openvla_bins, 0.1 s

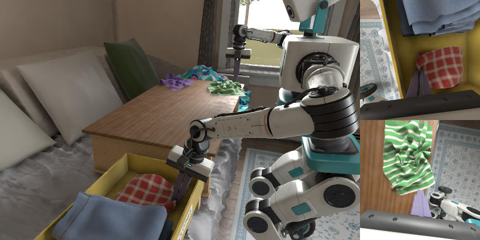R 312 -229 1413, -2 92 39, 95 14 -29, 0. L -10 245 794, -28 85 45, -91 -39 17, 4. Base. Camera 1184, 2 -92 -39

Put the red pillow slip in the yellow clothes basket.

128 128 128 128 128 128 0 128 128 128 128 128 128 0 128 128 128
